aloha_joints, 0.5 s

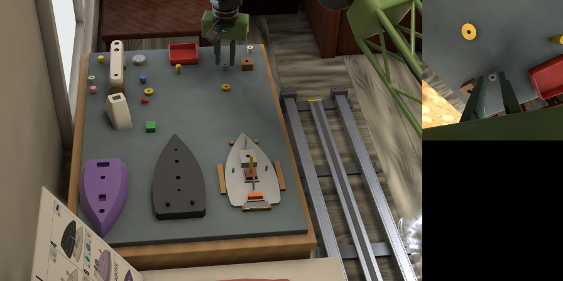R joints 16 58 64 0 59 -139, 1045 -277 33, 0 0 -100, 84 55 0, 26. Torso joints 586. Base. Camera 49 839 1054, 52 -55 -65, -73 -68 0
[0.274, 1.007, 1.115, 0.001, 1.023, -2.423, 0.25, 0.586, 0.000, 0.000, 0.000]

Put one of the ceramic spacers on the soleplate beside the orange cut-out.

[0.274, 1.018, 1.124, 0.001, 1.001, -2.417, 0.25, 0.586, 0.000, 0.000, 0.000]
